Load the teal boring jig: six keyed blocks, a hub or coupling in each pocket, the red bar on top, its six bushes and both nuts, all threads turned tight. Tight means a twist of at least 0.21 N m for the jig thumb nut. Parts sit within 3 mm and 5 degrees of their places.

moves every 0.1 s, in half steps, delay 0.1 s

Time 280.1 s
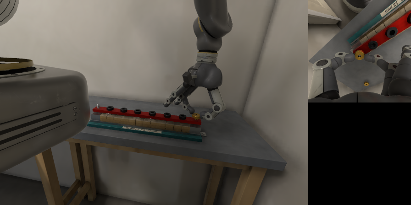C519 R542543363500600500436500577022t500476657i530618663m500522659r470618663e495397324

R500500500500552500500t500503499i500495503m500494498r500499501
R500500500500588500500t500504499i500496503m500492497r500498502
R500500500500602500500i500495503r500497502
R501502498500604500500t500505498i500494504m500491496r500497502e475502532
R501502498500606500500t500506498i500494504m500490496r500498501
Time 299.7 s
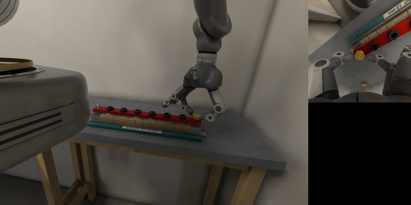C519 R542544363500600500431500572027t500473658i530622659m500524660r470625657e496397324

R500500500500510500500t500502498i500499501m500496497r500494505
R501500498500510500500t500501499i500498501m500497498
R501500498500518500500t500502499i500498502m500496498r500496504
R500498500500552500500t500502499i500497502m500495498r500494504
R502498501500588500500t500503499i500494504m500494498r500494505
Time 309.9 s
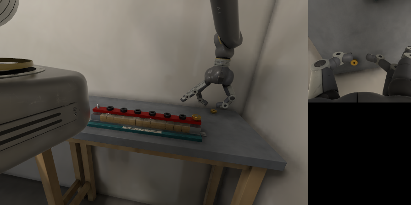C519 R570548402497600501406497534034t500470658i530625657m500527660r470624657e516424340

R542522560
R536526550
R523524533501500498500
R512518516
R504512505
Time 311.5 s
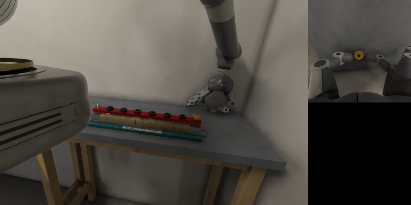C519 R579558414497600501405497529034t500470658i530625657m500527660r470624657e522445349

hold
Rt500504500m500495499
Rt500512500m500488499
Rt500502500i500499501m500497499r500499501
Rt500501500i500499500m500498500r500500499
Rt500498499m500497499r500500499
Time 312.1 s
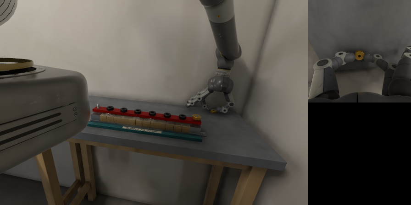C519 R579558414497600501405497530022t500476658i530624657m500521660r470624658e522444349

Rt500502498i500498502m500493497r500496503
Rt500502500i500504497m500498500r500501499
Rt500501500
Rt500503499i500502498m500496498r500499501
Rt500506498i500497503m500491496r500496504
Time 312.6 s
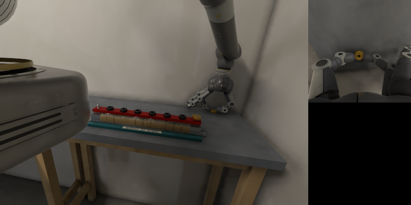C519 R579558414497600501405497529020t500475658i530622659m500519660r470623657e522444349

Rt500507497i500493506m500489495r500493506
Ri500492506m500488495r500492506
R500496500t500508497i500492506r500492506
R500482500i500493505r500492505
R500468500i500493504m500488494r500492505
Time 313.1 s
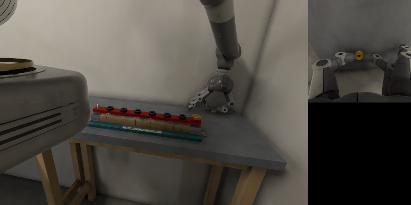C519 R579558414497600501405497530020t500476658i530612667m500519660r470613666e522443349

R492460498i500495503r500492505
R479462493500498500500i500495503r500492505
R452466487500488500500i500494503r500492504
R425472479500478500500r500492504
R404476472500462500500i500496502r500493504
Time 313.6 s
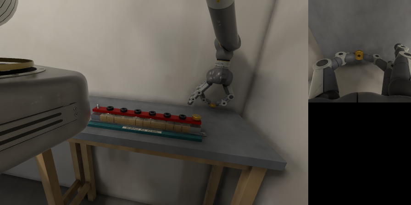C519 R571548412497600501403497523020t500476658i530602673m500519660r470601673e516429345

R392480468499448502500i500496502r500495503
R389482469499444502500
R389484469499442502500
R389484469499442502500i500497501
R389484469499442502500
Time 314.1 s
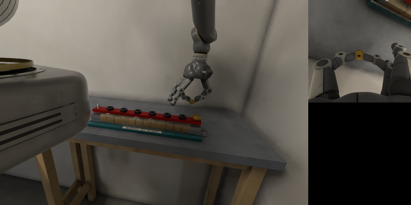C519 R542543403497600500404497473020t500476658i530597675m500519660r470595676e506410335

R389484469497442501500
R389484469497442501500
R389484469499442502500
R389484469499442502500
R389484469499444502500e466470474
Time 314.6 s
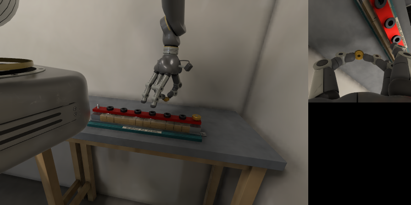C519 R511539394499600498433498426020t500476658i530595676m500519660r470595676e494398328

R389484469499444502500e489480466
R391484470499442502500e507488463
R392484468499442502500e510494469
R389484469499444502500e515500476
R389486469499444502500e526508482
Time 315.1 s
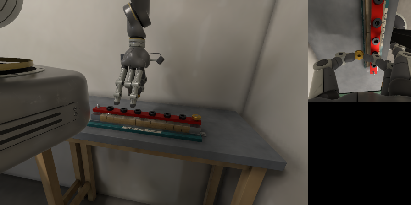C519 R480534385500600497483497401020t500476658i530595676m500519660r470595676e493393319

R396488470499450502500e519510495
R403490474499458502500e499502506
R419498478499474502500e487498516
R440510485499488502500e488502521
R468522492e497508526
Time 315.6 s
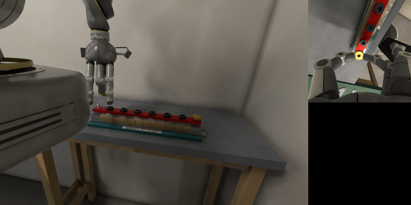C519 R454532377502600497522497402019t500476658i530595676m500519660r470595676e492394321

R489530496e505512528
R498524499499500502500e507512520
R500514500e505506512
R500506500
R500504500
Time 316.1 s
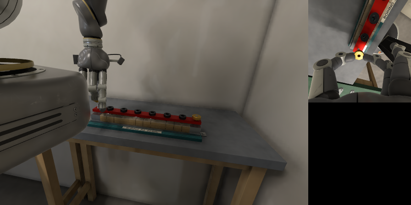C519 R451538376501600496523496403019t500476658i530595676m500519660r470595676e492396327

hold
hold
hold
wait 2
R502504501502500501500
R502508501504500502500
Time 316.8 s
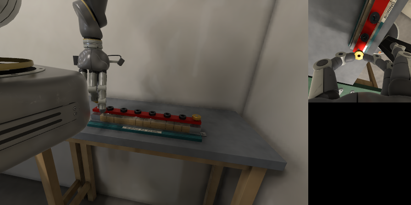C519 R451539376501600497523497403019t500476658i530595676m500519660r470595676e492396327

R500508500
R500506500
R500506500
R500506500
R500504500
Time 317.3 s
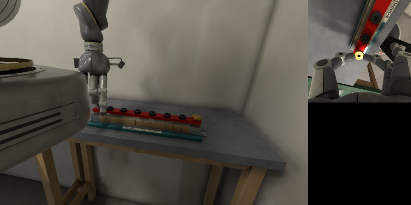C519 R451541376500600498522498403019t500476658i530595676m500519660r470595676e493397328

hold
hold
R501504498
R501510498501500503500
R500510500
R500506500500508500500
